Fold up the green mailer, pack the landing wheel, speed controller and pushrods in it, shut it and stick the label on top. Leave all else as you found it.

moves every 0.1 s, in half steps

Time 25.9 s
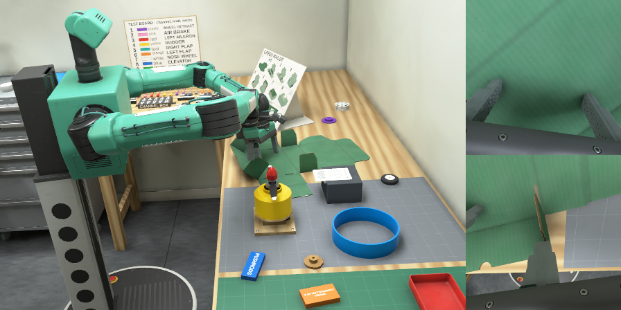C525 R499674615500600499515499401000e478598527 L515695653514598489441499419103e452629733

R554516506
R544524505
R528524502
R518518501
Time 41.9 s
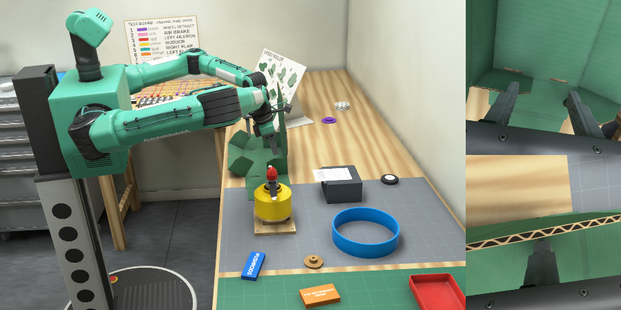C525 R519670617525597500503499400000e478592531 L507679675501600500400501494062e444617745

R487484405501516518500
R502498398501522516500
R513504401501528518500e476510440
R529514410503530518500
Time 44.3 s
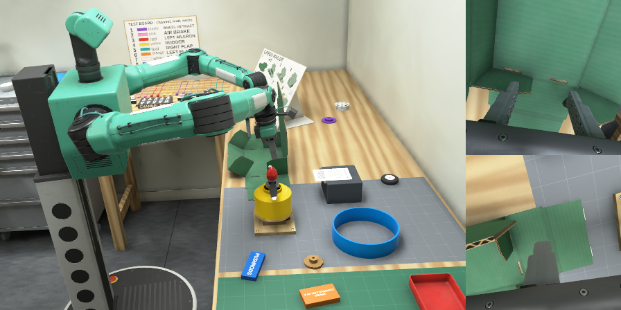C525 R518668606519598498495499400000e475592522 L507679675501600500400501494062e444617744

R520516588500490478500
R521526566500492478500
R517522539501496484500
R509510519501498492500
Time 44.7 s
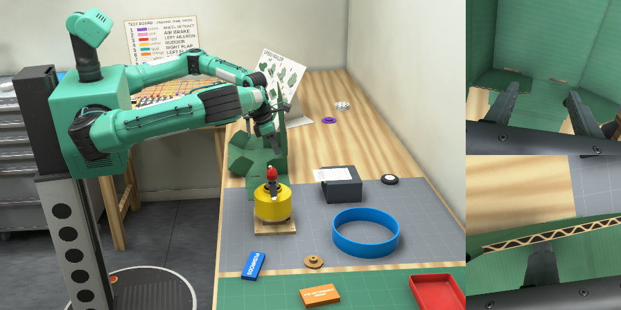C525 R522672621533594500501499400000e479593535 L507679675501600500400501494062e444617744

R504504504
hold
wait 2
R498498500
R498500500
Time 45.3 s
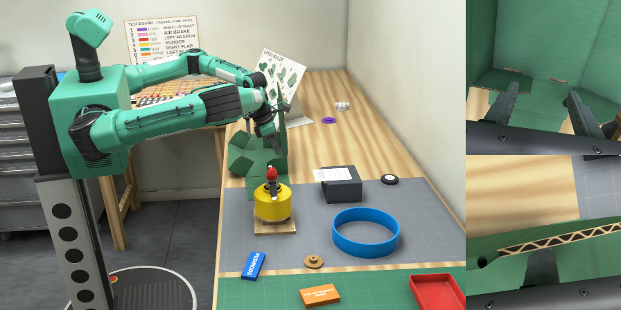C525 R522673622534594500501499400000e480593536 L507679675501600500400501494062e444617744

R500512498
R500524494
R502528496
R502524498 L496508500
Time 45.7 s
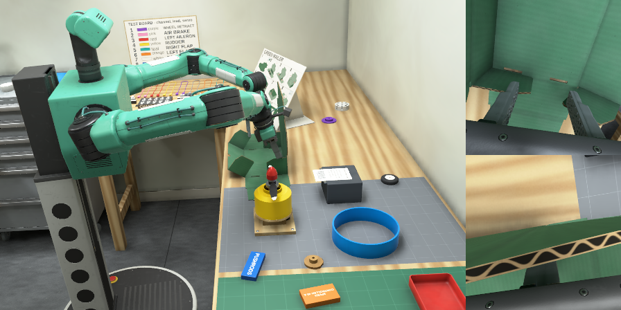C525 R523677622534594500501499400000e480595536 L507679675501600500400501494062e444617744

R502518498 L496492494500506504500
R502518498500500500500 L491476487500510504500
L463472485500508502500
L433478489500502500517e478486524
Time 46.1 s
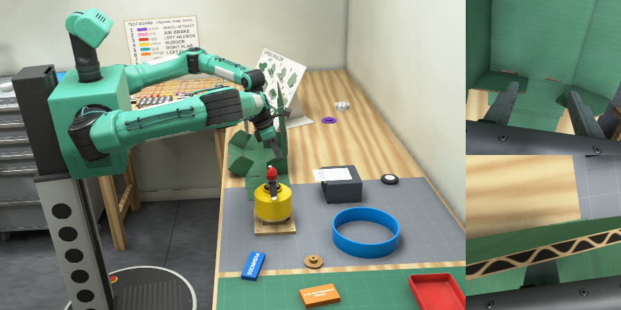C525 R523677622535594500501500400000e480595536 L503676673500600500400500499063e444616745

L422492502500500500500e467490536
L429504515
L460516521
L495520520
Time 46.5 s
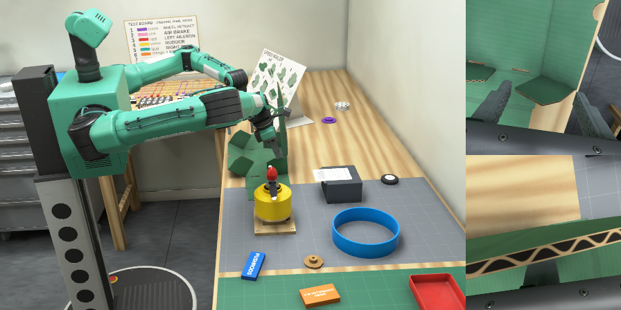C525 R523677622535594500501499400000e480596536 L489676676501600500400501499080e437615752

L515516511
L524506502
L534494499
L542486499
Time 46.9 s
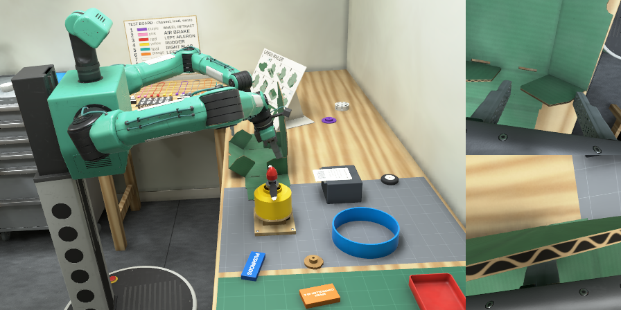C525 R523677622535594500501499400000e480596536 L494677677500600500400500499080e438616751

L548488500
L550496500500500500497
L544504499
L536510499
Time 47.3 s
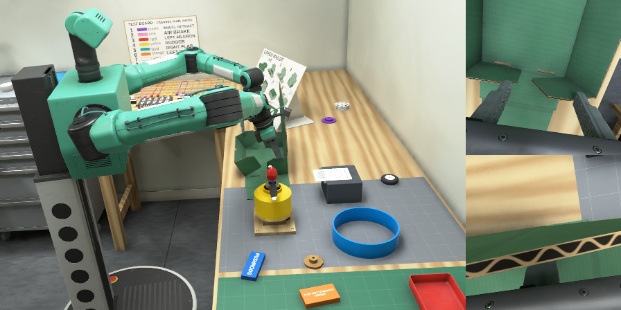C525 R523677622535594500501500400000e480596536 L504676677499600500400499499080e442616746

L528514500e513502485
L522516500
L516518501500500496485
L510520501
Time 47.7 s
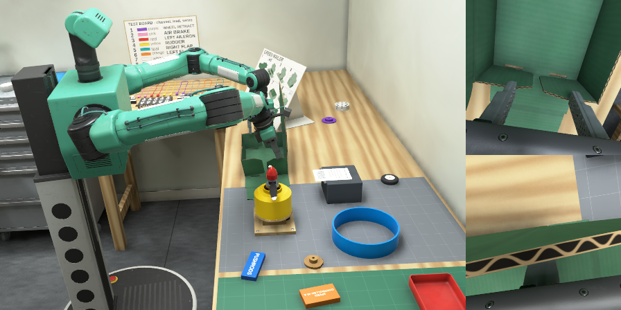C525 R523677622535594500501500400000e480596536 L509678677499600500400499499065e445616744

L504520500500500498500
L500520500
L498520500
hold
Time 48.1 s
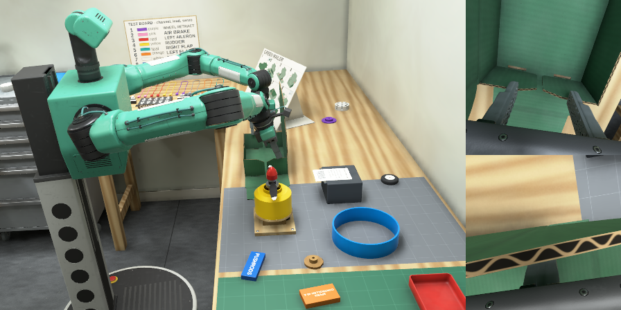C525 R523677622535594500501500400000e480596536 L510678677499600500400499499064e445617743

hold
hold
R500506496
R498488494500502504500
R488462477499506512500 L496516500
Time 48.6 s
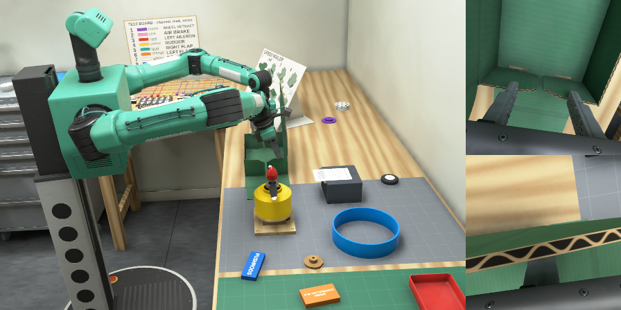C525 R523676621533594500501500400000e480595536 L511679677499600500400499499064e445617743

R473442456500512522500 L494512500
R469454428502516522500
R477482406503516520500e474494424
R494496397503518518500
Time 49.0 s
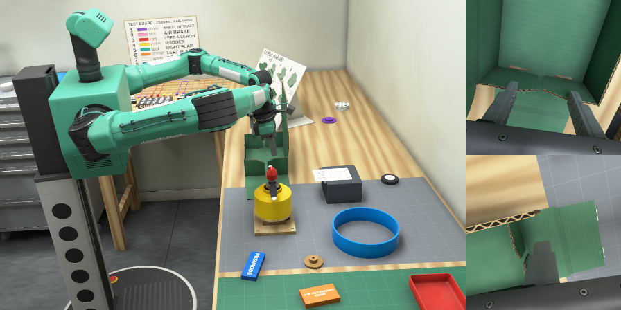C525 R518668606518598498490500401000e475592522 L511678677500600500400500499064e445617743

R507504400501522518500
R525514406503524518500
R536526414503522516500
R536550426503520512500
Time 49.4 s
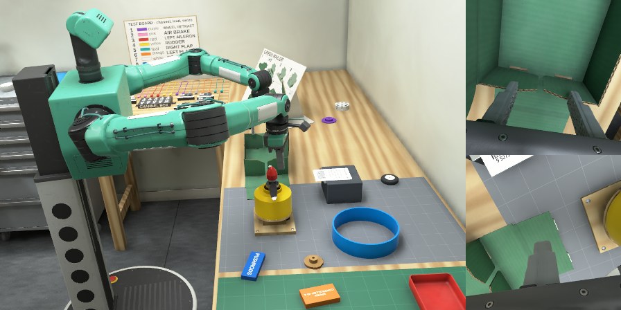C525 R523671585505600499473500404000e471597509 L511678677500600500400500500064e445617743

R528570442501516508500e503540488
R517586465500508504500e510540503
R507592486500504502500e513542511
R500572496
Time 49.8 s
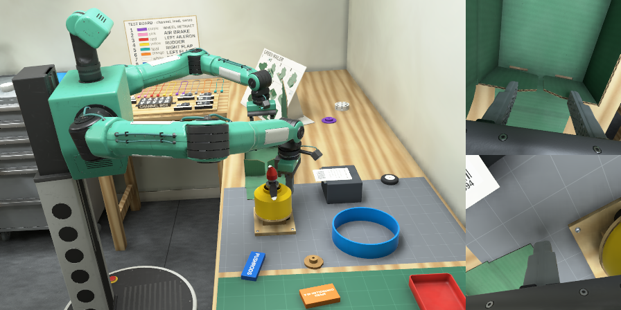C525 R527689577500600500466500406000e471606507 L511678677500600500400500500064e445617743

R500542500
R498516502
hold
hold
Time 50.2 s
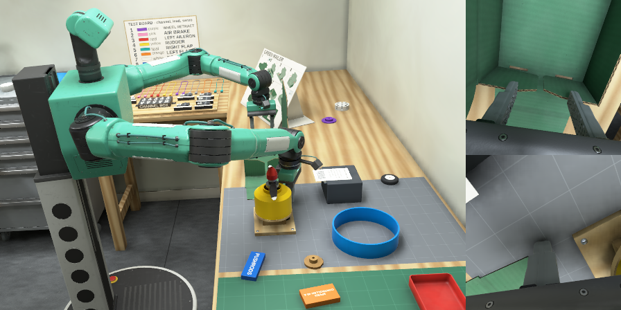C525 R528695576500600500465500406000e472608508 L511678677500600500400500500064e445617743

R495500508
R495500516
R495500520
R497498516
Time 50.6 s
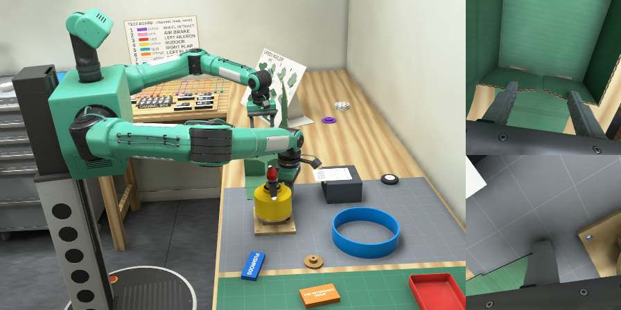C525 R527695579500600500465500406000e473608509 L511678677500600500400500500064e445617743

R497490510
R500482504
R500472506
R497468510
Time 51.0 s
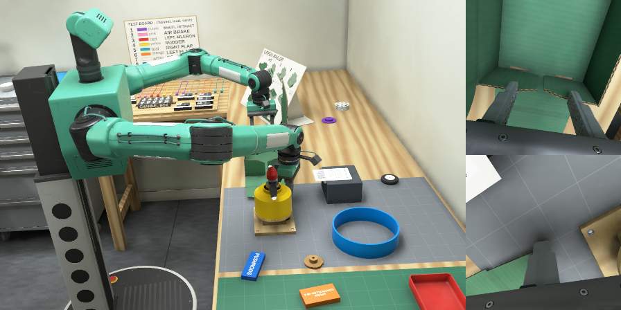C525 R527692580500600499465499406000e473607510 L511678677500600500400500500064e445617743

R497464514
R499460520500498500500
R500460526500492500500
R500464532502486500500
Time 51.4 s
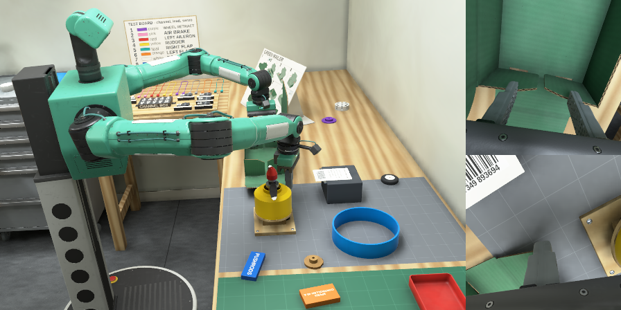C525 R527684582500600499468499405000e473604511 L511678677500600500400500499064e445617743

R495468538502484500500
R489472537502484498500
R471486538502482496500e501488508
R455500535503478492500e498490500
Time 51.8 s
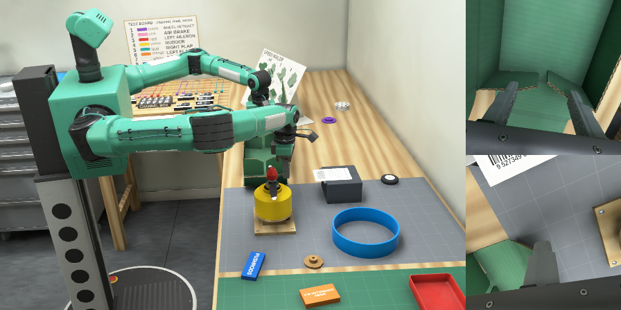C525 R525679590502600500480500402000e474601514 L511678677500600500400500500064e445617743

R451508534505476490500
R459512539509478491500
R471516542511482493500
R485522541509488491500
